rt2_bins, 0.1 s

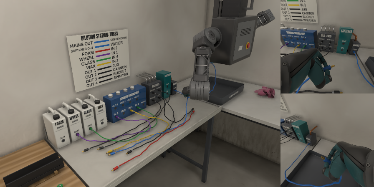R 324 -394 276, -22 41 -89, 97 10 -20, 1, tips 20 36 106, 19 59 108, 6 46 63, -10 44 56. L 227 89 142, 26 -51 -82, -90 -44 -1, 1, tips 18 -35 105, 19 -57 107, 6 -45 62, -10 -43 55. Base. Camera -599 1339 789, 68 -62 -39, -68 -73 -3

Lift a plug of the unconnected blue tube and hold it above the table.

0 128 128 128 128 128 128 255 128 128 128 128 128 128 128 128 128 128 128 128 129 140 133 126 126 132 255 128 126 127 129 130 127 128 128 128 128 128 128 128 128 128
